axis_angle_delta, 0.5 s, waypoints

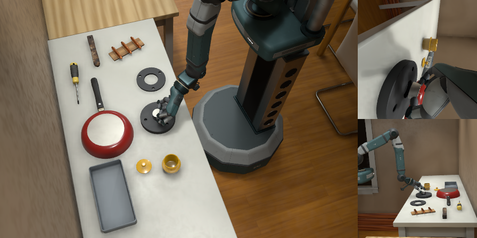R 565 160 39, 70 -32 -64, 41 91 -1, 20, tips 16 23 106, 17 70 108, 6 45 63. Base. Camera 793 875 1293, -21 -46 -87, -92 39 2

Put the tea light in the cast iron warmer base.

position: -0.3 0.2 -0.2; rotation: -0.19 -0.92 0.35 5.5; gripper: 0.5; thumb: 0.0 0.4 -0.2; index: 0.1 -0.6 -0.2; middle: 0.0 0.0 0.0
base: 0.0 0.0 0.0
